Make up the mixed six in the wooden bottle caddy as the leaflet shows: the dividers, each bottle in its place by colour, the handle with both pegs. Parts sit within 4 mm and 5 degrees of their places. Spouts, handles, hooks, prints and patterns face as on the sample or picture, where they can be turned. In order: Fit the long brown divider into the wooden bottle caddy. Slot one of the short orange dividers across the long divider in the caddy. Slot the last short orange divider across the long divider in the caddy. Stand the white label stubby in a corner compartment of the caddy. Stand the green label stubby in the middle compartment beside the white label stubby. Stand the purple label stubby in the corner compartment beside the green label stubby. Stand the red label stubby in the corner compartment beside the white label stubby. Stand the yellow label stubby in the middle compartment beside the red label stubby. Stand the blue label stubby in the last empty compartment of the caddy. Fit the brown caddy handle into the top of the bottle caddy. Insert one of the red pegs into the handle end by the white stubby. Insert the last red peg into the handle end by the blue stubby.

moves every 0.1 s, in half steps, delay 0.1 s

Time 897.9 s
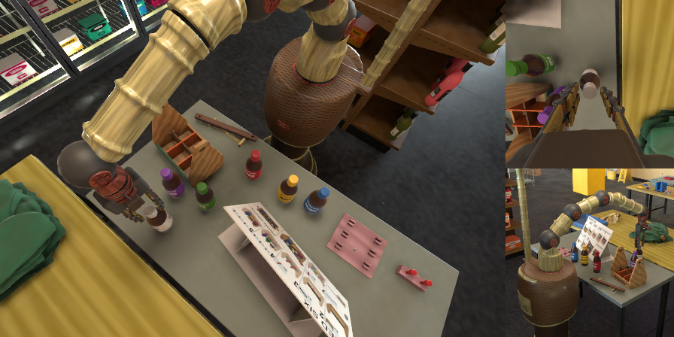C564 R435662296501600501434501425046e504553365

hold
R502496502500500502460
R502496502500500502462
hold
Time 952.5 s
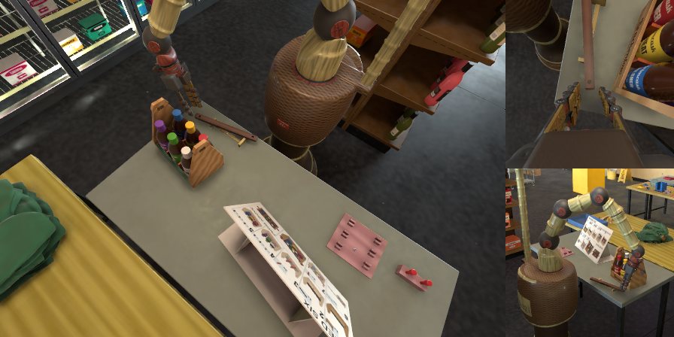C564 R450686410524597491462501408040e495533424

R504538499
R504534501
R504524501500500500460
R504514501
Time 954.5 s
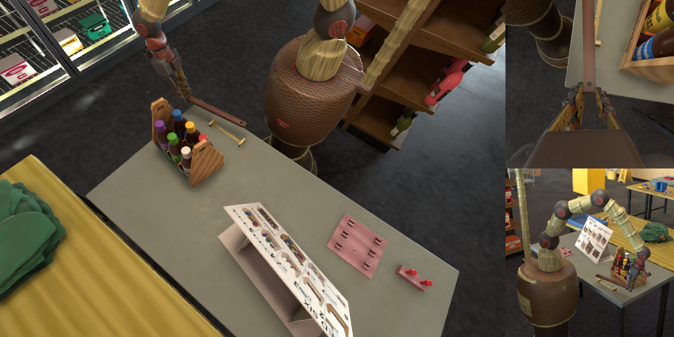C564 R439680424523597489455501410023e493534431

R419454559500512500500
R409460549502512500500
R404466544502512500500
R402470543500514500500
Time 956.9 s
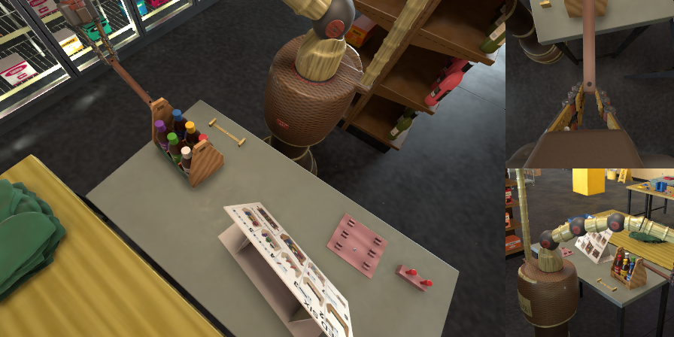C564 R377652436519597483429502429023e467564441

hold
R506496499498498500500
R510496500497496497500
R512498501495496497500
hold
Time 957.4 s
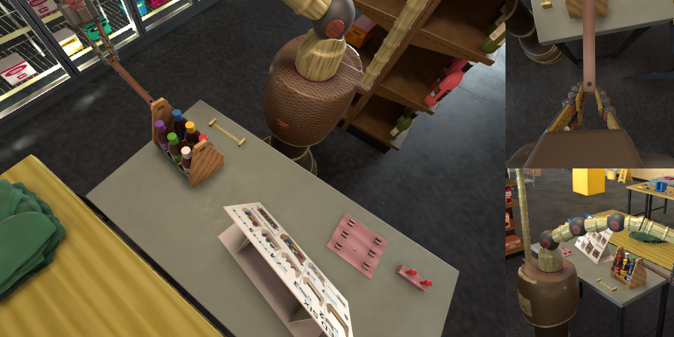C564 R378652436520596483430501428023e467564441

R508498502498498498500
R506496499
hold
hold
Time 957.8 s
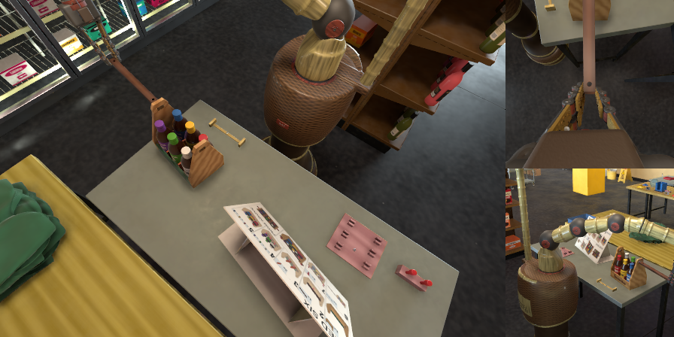C564 R378652436522596481431502427023e467565441

hold
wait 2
R503496503
hold
hold
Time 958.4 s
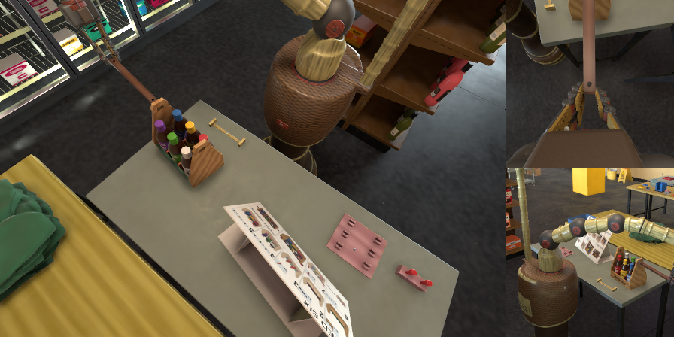C564 R378652436522596482431502427023e467565441

hold
R510496492
R518496486498500500500
R523494481
R525494481
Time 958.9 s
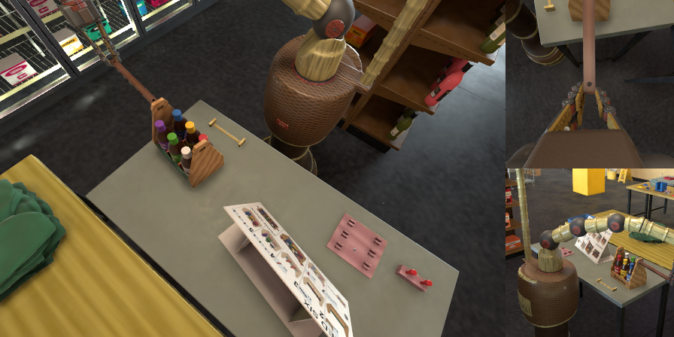C564 R379652435522596481431502427023e468564441

R522494483
R522496485
R515496489
R509496496
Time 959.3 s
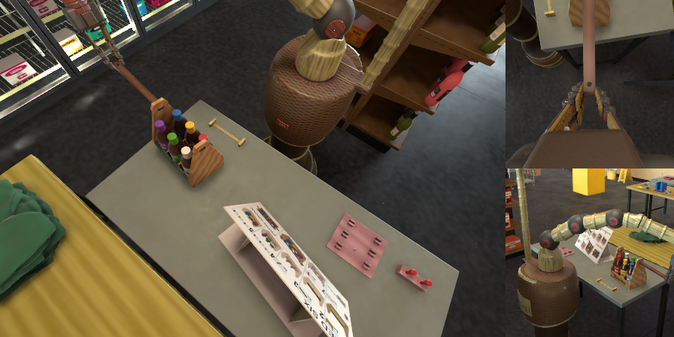C564 R383652431522596481431501427023e470558439

hold
hold
hold
R517494488
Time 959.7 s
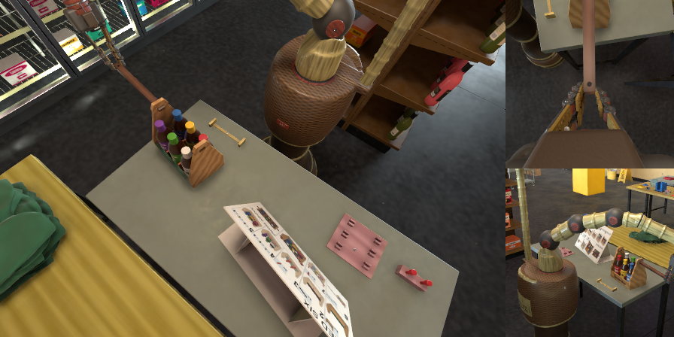C564 R384652430522596481431501427023e470558439

R533494473
R554494453500500502500
R564494443
R570494436
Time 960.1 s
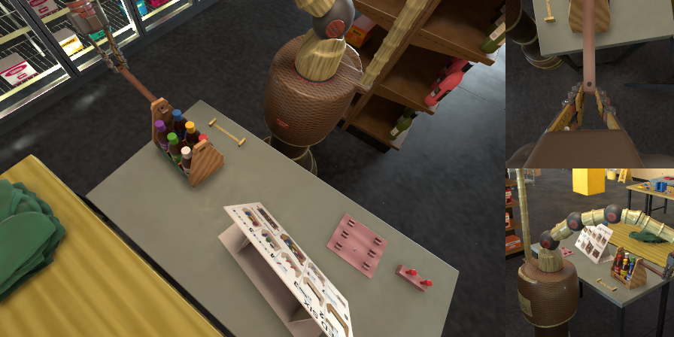C564 R389652425521596481431501427023e474551436

R568496436
R568496438
R568496438
R568494438
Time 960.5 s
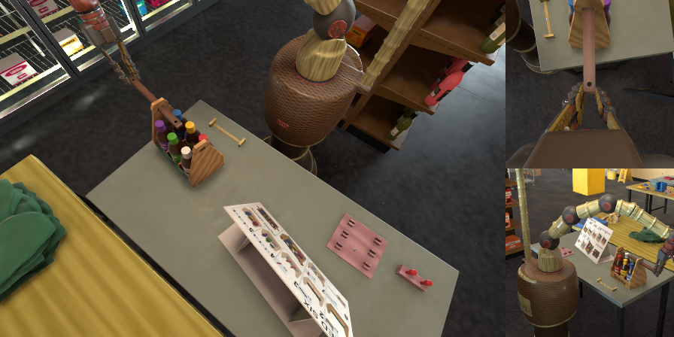C564 R402652412521596481432500427023e483540430

R567494441
R554494453
R538496468
R520496484498500498500
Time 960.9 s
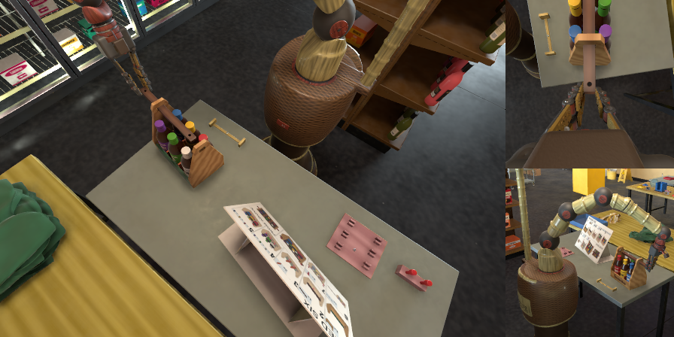C564 R414652400521596481431500427023e491532425

R509496496
hold
hold
hold
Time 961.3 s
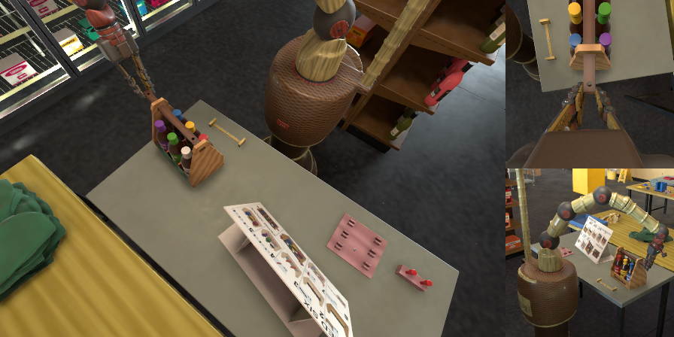C564 R416652398522596480431501428023e491532424

R510494494
R516494485
R521494480
R523494479
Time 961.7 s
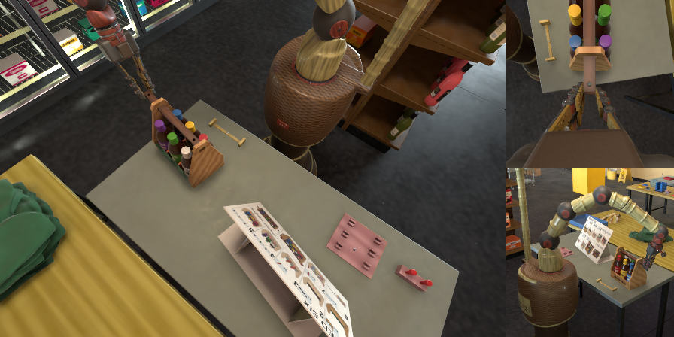C564 R417652397521596480431500427023e492531423

R528496476
R536496469
R539496466
R533496471
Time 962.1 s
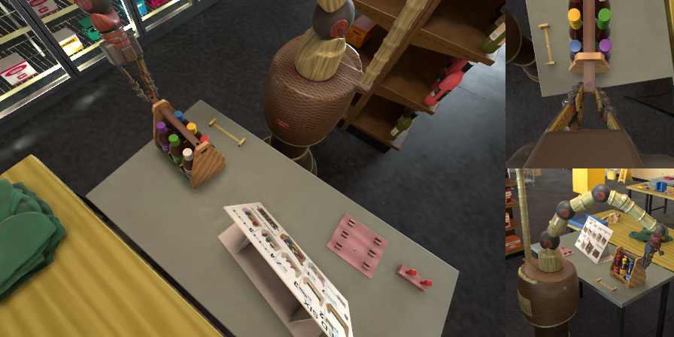C564 R421652393521596481431500428023e495529421

R522496483
hold
hold
hold
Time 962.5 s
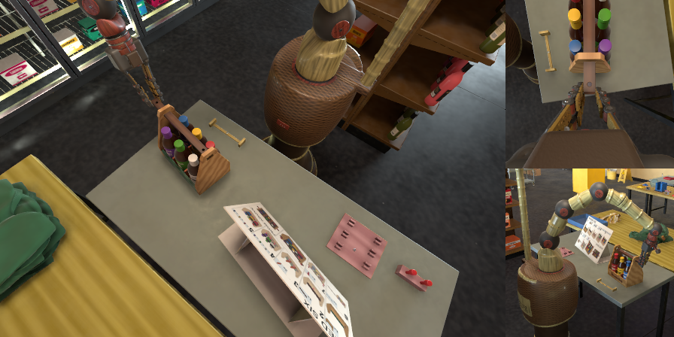C564 R425652389521596481431500428023e497527420

R499496504
R494496509
R489496512
R491496512500500500500
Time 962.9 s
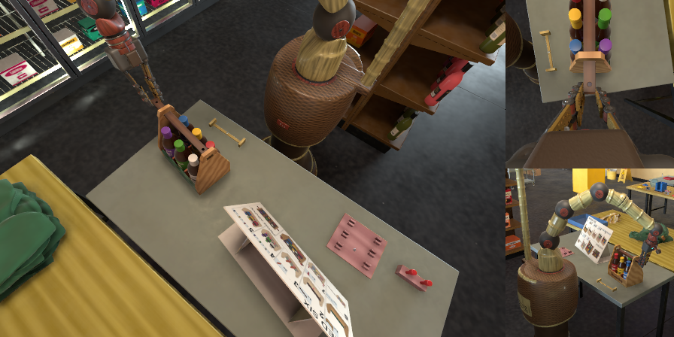C564 R424652389521596481431501427023e497528420

R496496507
hold
hold
R505496497
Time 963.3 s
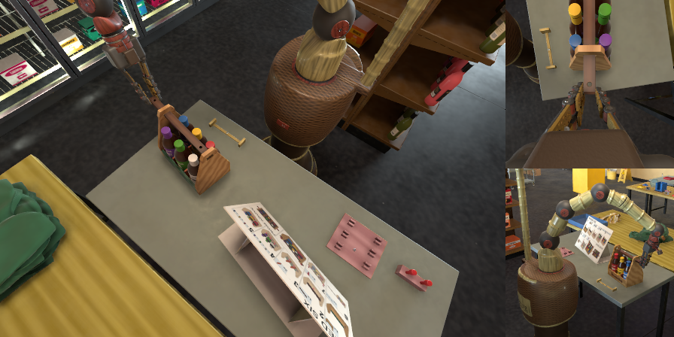C564 R423652391521596481431501427023e496529421

R507498495498500498500
R508500494
R507500495497500497500
hold
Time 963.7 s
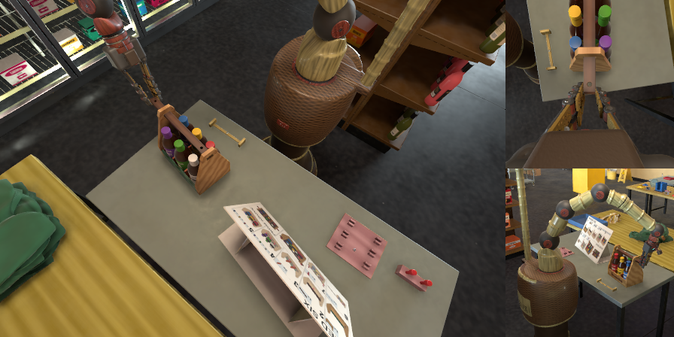C564 R423652390522595480431501427023e495529420

R504496499
hold
Re491498494
hold
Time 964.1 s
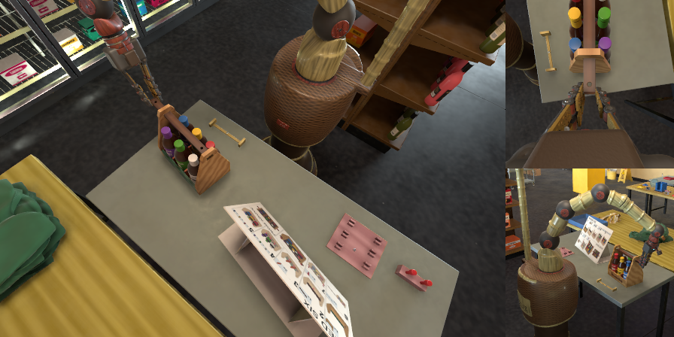C564 R424653390523595479431501427023e495529420

hold
hold
hold
R509496496
R517496489
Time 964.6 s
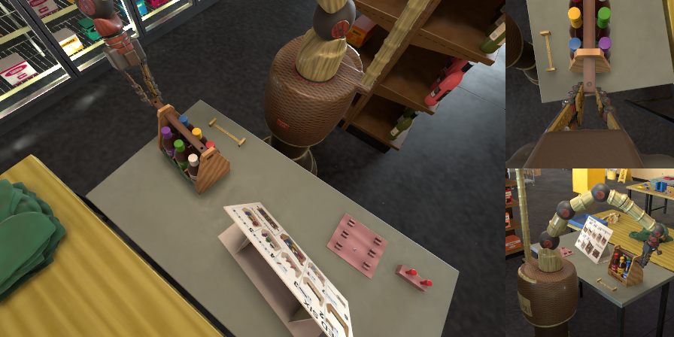C564 R424653390523595479431501427023e495529420

R520496486
R517496488
R510496492
hold
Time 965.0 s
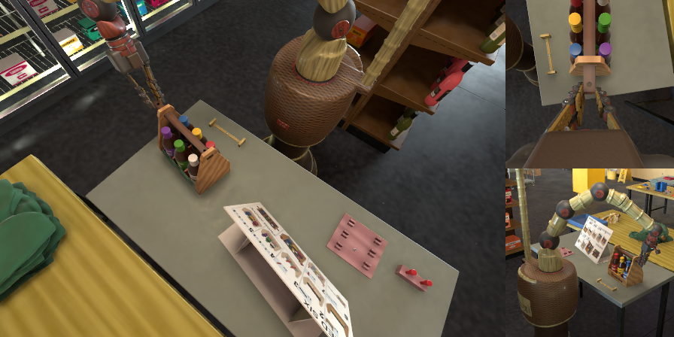C564 R426653387523595479431501427023e496527419

hold
R503496503
hold
R509496496
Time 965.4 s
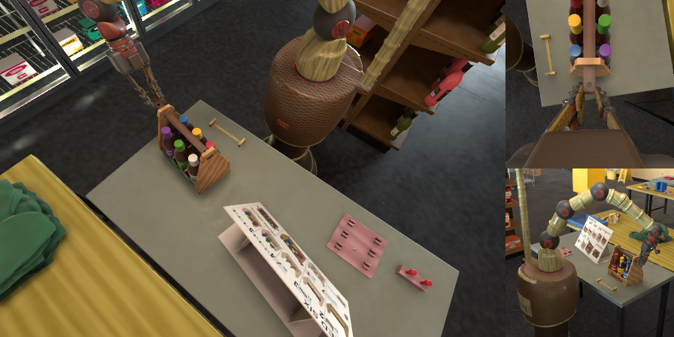C564 R427653387523595479431501427023e497527419

R520496484
R528496476
R531496474
R523496481
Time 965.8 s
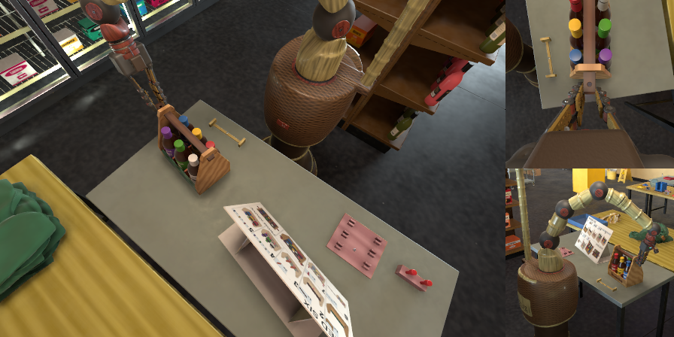C564 R429653384523595479431501427023e498526418

R512496491
hold
hold
hold
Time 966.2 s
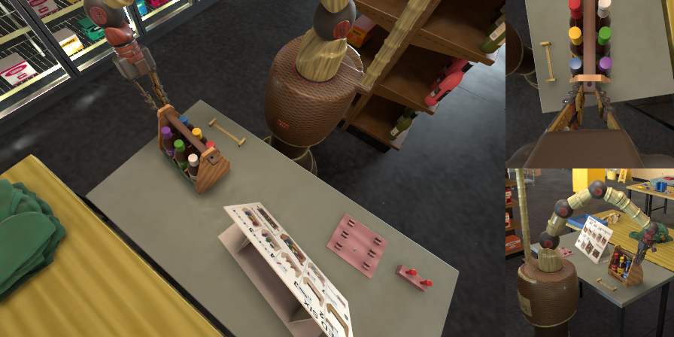C564 R432653382523595479431501427023e500525417

hold
R502496500
hold
hold
R502498500500500500517
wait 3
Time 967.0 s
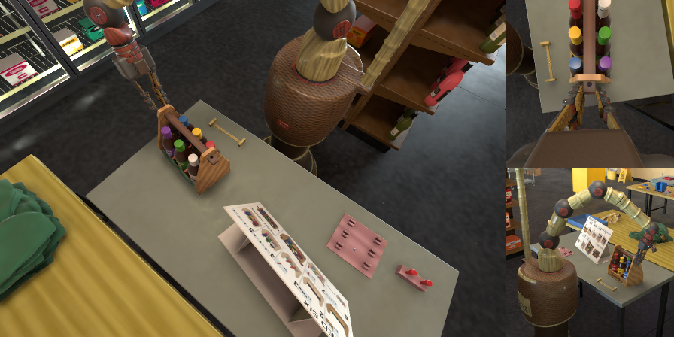C564 R432653382523595479431501427023e499526417

hold
hold
hold
hold
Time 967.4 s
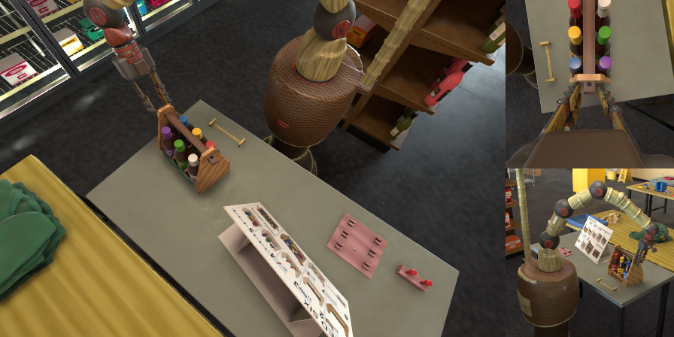C564 R432653382523595479431501427040e499526417

hold
hold
R499478506500500500486
R493454511500502500500
R497422514502508500500
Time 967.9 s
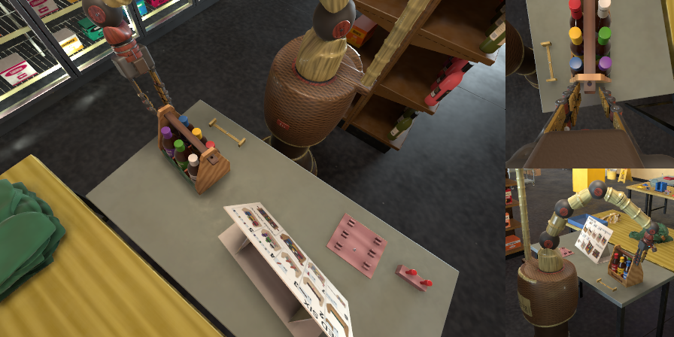C564 R431651382523595479431501427040e500525417

R514406509502516498500
R551406491504522499500
R589422469504526499500
R618450449507528497500
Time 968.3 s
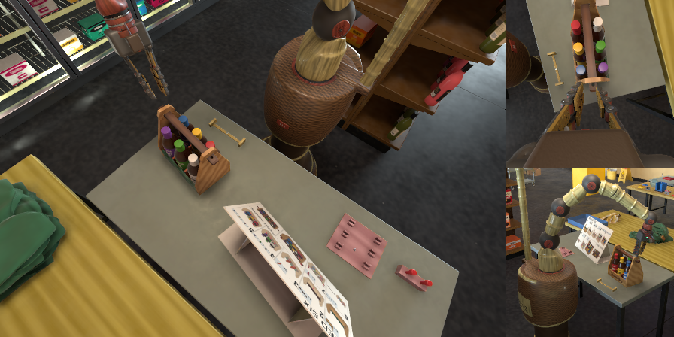C564 R436634382521595478423502436026e509517419

R626472441507530497500
R625492436507530495500
R624500434505530497500
R622506432505530497500
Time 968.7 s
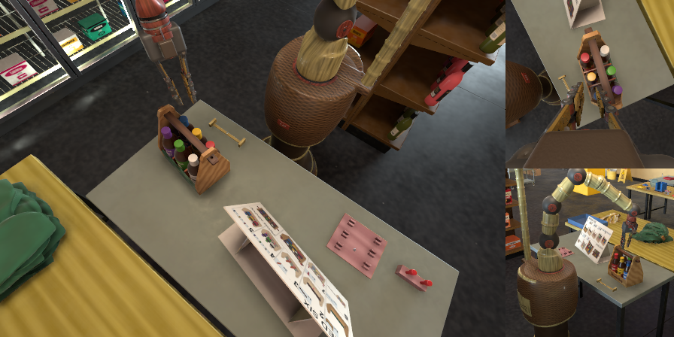C564 R461629370517596479411505454026e529506418

R623510430505530497500
R623512430505530497500
R621516427505530497500
R619518427503530497500
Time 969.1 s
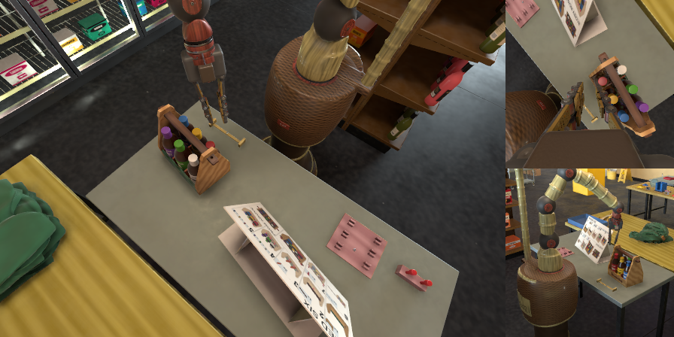C564 R485632355512597480404507474026e544502417

R617520426503530497500
R615522426503528497500
R616522424505528495500
R616522424505530495500
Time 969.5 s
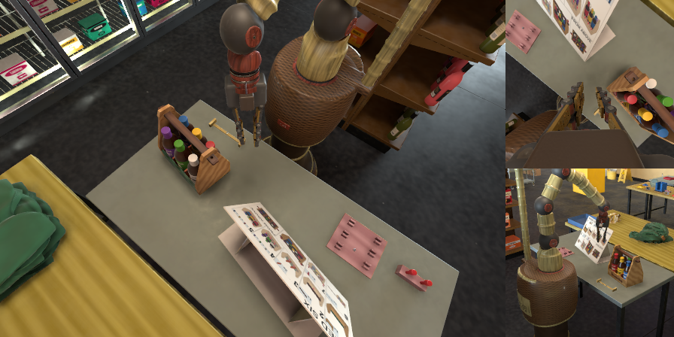C564 R508636340509598481400508494026e553501415

R616522424505530497500
R615520426503530497500
R617520426503530497500
R617518426503530497500
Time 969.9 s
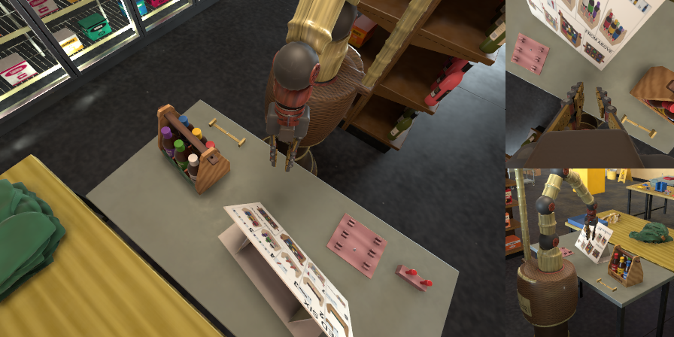C564 R531641324506598483402509516026e558502407

R617516426503530497500
R617514426503530495500
R619512427505530495500
R619514427505528497500
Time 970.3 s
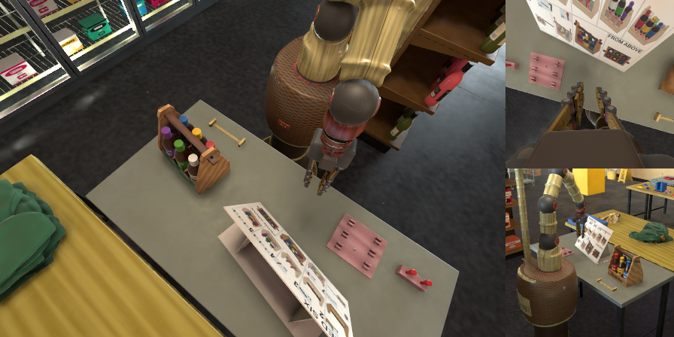C564 R554645308504599486408509537026e564504397

R619514429505528497500
R621516429503530497500
R619516429503530497500
R619520429505530497500
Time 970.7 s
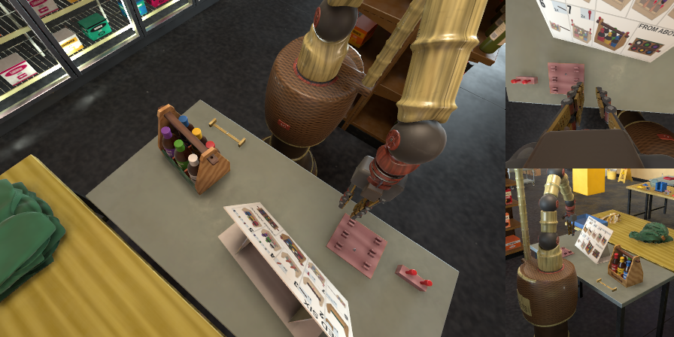C564 R578648293501599489417508556026e572510383

R619520429505530497500
R619522429503530497500
R619526429503530497500
R617528430505530497500
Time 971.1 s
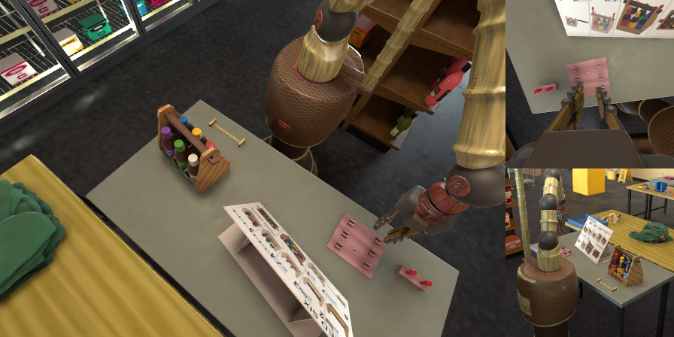C564 R598652280500600492429506570026e584519369

R617530430505530497500
R615534430503528497500
R615538430503528497500
R614544432503530497500
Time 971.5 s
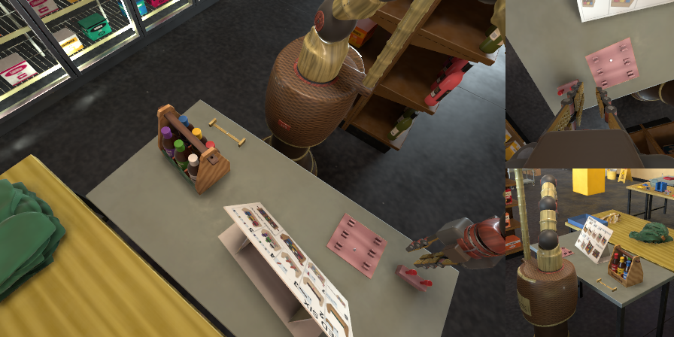C564 R624659264500600496447503585026e596533355

R610550433505530497500
R595556442503524497500
R578558454501518496500
R549552472498510498500
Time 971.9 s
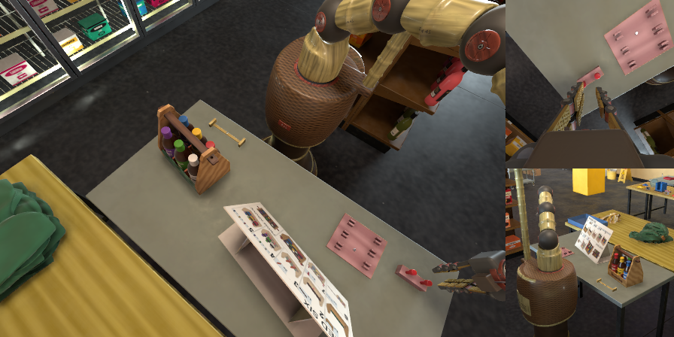C564 R645670250500600500464500593026e608555343

R526538485498504498500
R507520495
hold
hold
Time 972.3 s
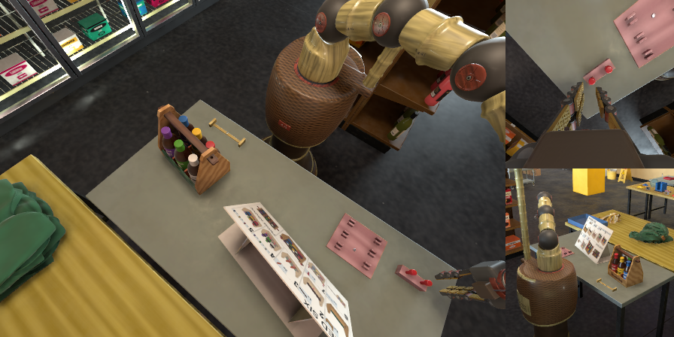C564 R650677247501600500467501594026e612567339

hold
hold
hold
hold
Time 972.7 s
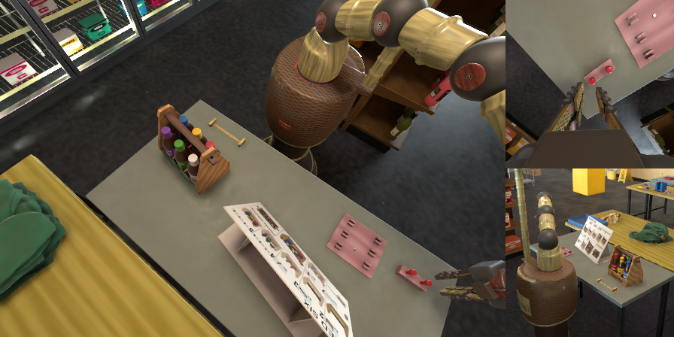C564 R650677247501600499467501594026e612567339

R495496505
R494496507
hold
hold
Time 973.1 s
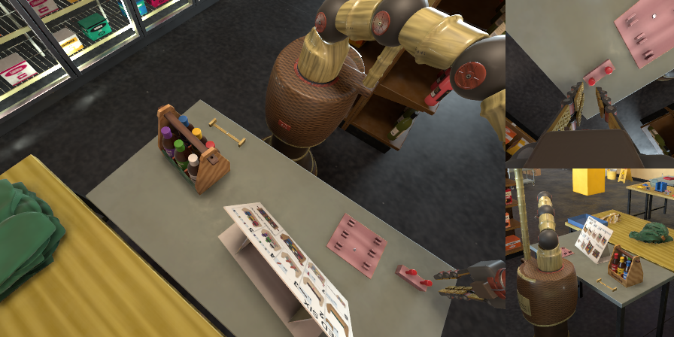C564 R650677247501600499467501594026e612566339

hold
R491504504500500502500
R485512505
R485520505500500502500
R489522504500500502500
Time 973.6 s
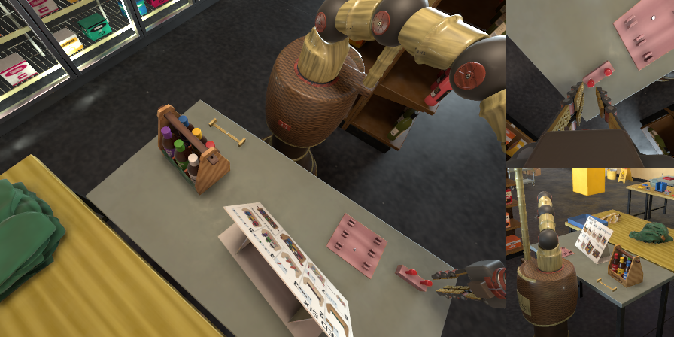C564 R648678247500600499467501594026e611566339

R495526503
R499526504
R499522504
R499514504500500500474
